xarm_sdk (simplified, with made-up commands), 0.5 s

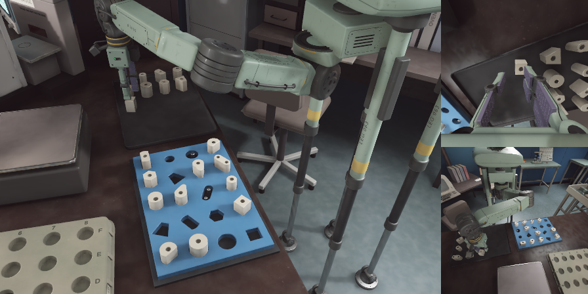R 719 -197 86, -1 0 -100, -34 -94 1, 36. Base. Camera 753 801 659, -23 -73 -64, -95 31 0
arm.set_servo_cartesian([719.0, -197.3, 86.0, 179.6, 0.4, -20.1])
arm.set_gripper_position(255)
base.move(0.0, 0.0, 0.0)

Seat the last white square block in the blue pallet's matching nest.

arm.set_servo_cartesian([719.0, -214.0, 71.8, 179.7, 0.3, -19.8])
base.move(0.0, -0.1, 0.0)
